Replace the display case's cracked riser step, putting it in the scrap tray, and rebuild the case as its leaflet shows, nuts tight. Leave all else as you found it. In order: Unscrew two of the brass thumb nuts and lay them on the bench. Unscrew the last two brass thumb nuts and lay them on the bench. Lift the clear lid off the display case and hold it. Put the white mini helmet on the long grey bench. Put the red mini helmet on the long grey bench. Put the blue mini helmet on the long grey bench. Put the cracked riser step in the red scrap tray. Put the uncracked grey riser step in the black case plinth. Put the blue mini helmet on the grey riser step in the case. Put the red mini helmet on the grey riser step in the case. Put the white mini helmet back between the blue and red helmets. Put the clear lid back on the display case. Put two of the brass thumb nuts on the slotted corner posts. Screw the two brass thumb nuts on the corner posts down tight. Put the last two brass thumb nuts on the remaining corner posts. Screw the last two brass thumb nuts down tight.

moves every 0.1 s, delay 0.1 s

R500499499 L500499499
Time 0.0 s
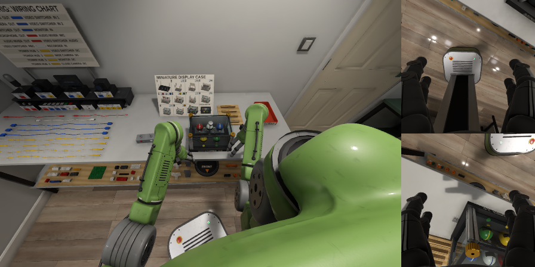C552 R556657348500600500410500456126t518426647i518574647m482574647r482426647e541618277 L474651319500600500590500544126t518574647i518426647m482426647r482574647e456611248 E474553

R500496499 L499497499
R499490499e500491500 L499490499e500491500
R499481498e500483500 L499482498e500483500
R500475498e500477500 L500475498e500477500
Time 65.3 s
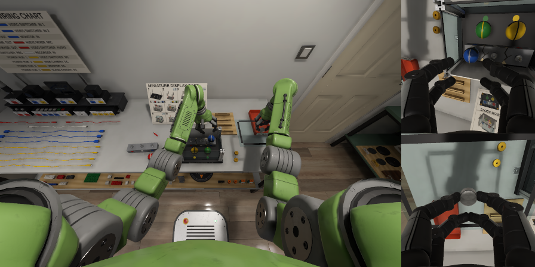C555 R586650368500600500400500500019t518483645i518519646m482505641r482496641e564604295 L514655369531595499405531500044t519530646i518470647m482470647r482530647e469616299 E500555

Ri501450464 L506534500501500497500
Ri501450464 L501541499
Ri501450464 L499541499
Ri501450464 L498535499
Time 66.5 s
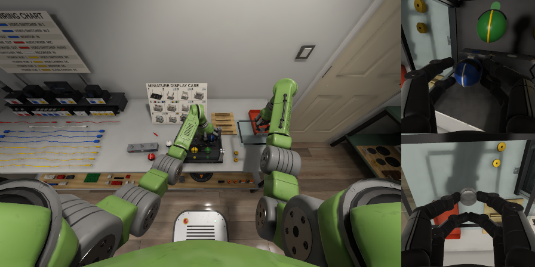C555 R586650368500600500400500500019t518483645i518519646m482505641r482496641e564604295 L517681369534594500406534500044t519530646i518470647m482470647r482530647e468624296 E500555

Ri501450464 Lt500495500i500506500m500506500r500495500
Ri501450463 L499499498500499500500t500489500i500511500m500511500r500489500
Ri501450463 Lt500489500i500512500m500512500r500488500
Ri501450463 L499499498500500500500t500492500m500508500
Ri501450464 Lt500497498i500506497m500507497r500494497
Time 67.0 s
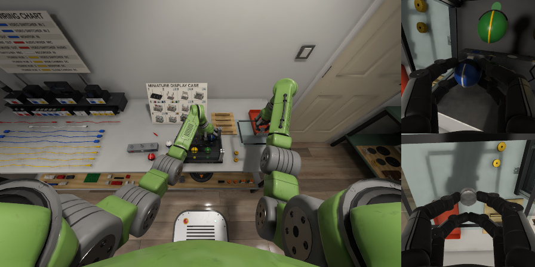C555 R586650368500600500400500500019t518483645i518519646m482505641r482496641e564604295 L517681369534594500406534499029t519522647i518477648m482477647r482523647e468624296 E500555

Ri501450464 L499500499t500492496i500514494m500515494r500486494
Ri501450463 Lt500488495i500519492m500520492r500481492
Ri501450463 Li500517493m500518493
Ri501450463 L499499499501501500500
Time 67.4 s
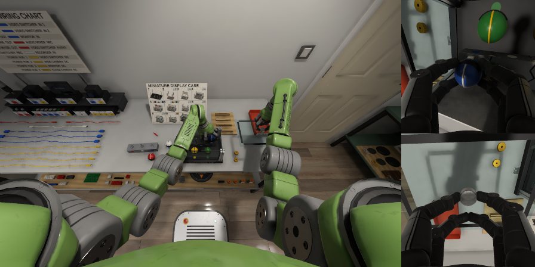C555 R586650368500600500400500500019t518483645i518519646m482505641r482496641e564604295 L517681369534594500406534500027t519522646i518479646m482479646r482522646e468624296 E500555

Ri501450463 Li500516494
Ri501450463 L499496498500500500500
Ri501450463 L499490498
Ri501450463 L499477499
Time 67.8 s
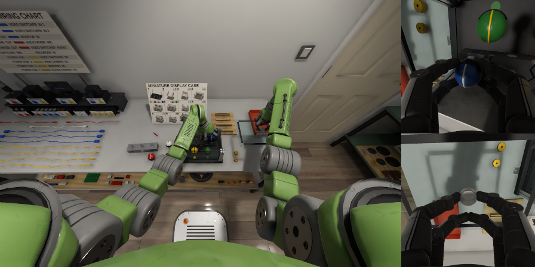C555 R586650368500600500400500500019t518483645i518519646m482505641r482496641e564604295 L517681369534594500406534500026t519522646i518479646m482479646r482523646e468623296 E500555

Ri501450463 L499462499
Ri501450463 L498449499
Ri501450463 L497444499
Ri501450463 L492452497
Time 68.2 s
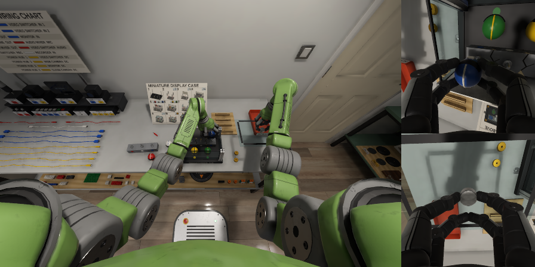C555 R586650368500600500400500500019t518483645i518519646m482505641r482496641e564604295 L516665369534594501406534500026t519522646i518479646m482479646r482523646e469619297 E500555

Ri501450463 L484467496
Ri501450463 L471483493
Ri501450463e500500502 L456492491e480500491
Ri501450463 L444498488
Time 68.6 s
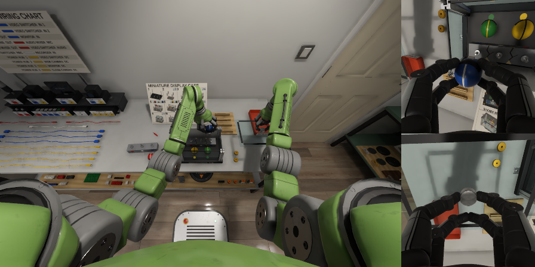C555 R586650368499600500400499500019t518483645i518519646m482505641r482496641e564605295 L508653367534594501406534500026t519522646i518479646m482479646r482523646e463618295 E500555

Ri501450463 L436499486
Ri501450463 L431500485
Ri501450463 L430499486
Ri501450463 L430500485
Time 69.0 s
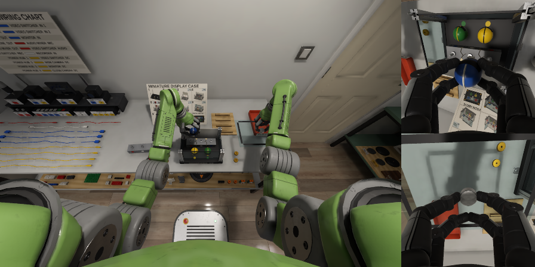C555 R586651368500600500400500500019t518483645i518519646m482505641r482496641e564606295 L482654363535594501406535500026t519522646i518479646m482479646r482523646e453621288 E500555

Ri501450463 L430500485
Ri501450463 L430500485
Ri501450463 L430500485
Ri501450463 L430500485
